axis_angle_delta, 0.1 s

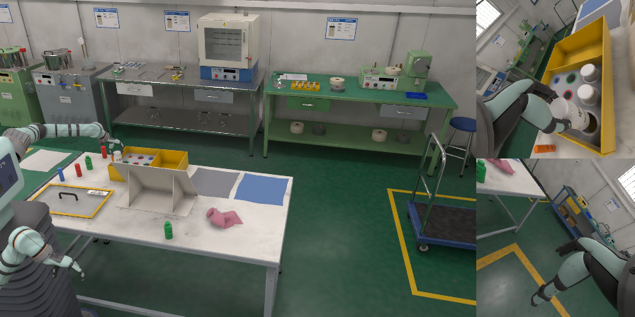R 408 -269 236, 0 0 -100, 100 0 0, 81, tips 13 -10 103, 18 89 104, 3 90 105. L 251 726 170, -1 -1 -100, -77 -64 1, 38, tips 13 -13 104, 18 -65 105, 3 -64 105. Base. Camera 1020 -1142 1232, -2 86 -50, 100 3 1

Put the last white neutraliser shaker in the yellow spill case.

right position: 0.0 0.0 0.0; rotation: 1.00 -0.04 -0.08 0.1
left position: -0.1 -0.2 -1.9; rotation: 0.99 -0.16 -0.06 0.3; gripper: 2.3; thumb: 0.2 -1.9 -0.4; index: -0.1 1.4 -0.3; middle: 0.1 0.7 -0.1
base: 0.0 0.0 0.0
